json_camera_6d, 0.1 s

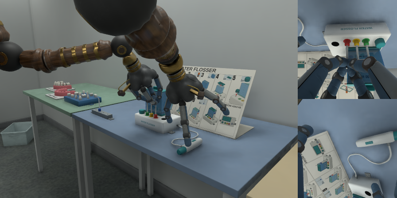R 175 62 831, 44 75 49, -85 18 49, 195, tips 0 -109 179, 146 0 157, 0 109 179, -146 0 158. L 24 6 974, 44 71 55, -90 36 25, 0, tips 0 9 178, 11 -1 178, 0 -10 179, -9 -1 178. Base. Camera 365, -1 -97 -23
{"right": {"position": [0.175, 0.062, 0.831], "rotation": [-0.280, 0.637, -0.718, -0.854, 0.176, 0.489], "gripper": 0.195, "thumb": [0.000, -0.109, 0.179], "index": [0.146, 0.000, 0.157], "middle": [0.000, 0.109, 0.179], "ring": [-0.146, 0.000, 0.158]}, "left": {"position": [0.024, 0.006, 0.974], "rotation": [0.025, 0.600, -0.799, -0.898, 0.365, 0.246], "gripper": 0.000, "thumb": [0.000, 0.009, 0.178], "index": [0.011, -0.001, 0.178], "middle": [0.000, -0.010, 0.179], "ring": [-0.009, -0.001, 0.178]}, "base": [0.000, 0.000, 0.000]}

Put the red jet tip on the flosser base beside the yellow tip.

{"right": {"position": [0.175, 0.062, 0.831], "rotation": [-0.280, 0.636, -0.719, -0.854, 0.176, 0.489], "gripper": 0.189, "thumb": [0.000, -0.104, 0.179], "index": [0.145, 0.000, 0.157], "middle": [0.000, 0.104, 0.179], "ring": [-0.145, 0.000, 0.158]}, "left": {"position": [0.024, 0.006, 0.974], "rotation": [0.025, 0.600, -0.799, -0.898, 0.365, 0.246], "gripper": 0.000, "thumb": [0.000, 0.010, 0.178], "index": [0.012, -0.002, 0.178], "middle": [0.001, -0.011, 0.179], "ring": [-0.010, -0.002, 0.178]}, "base": [0.000, 0.000, 0.000]}
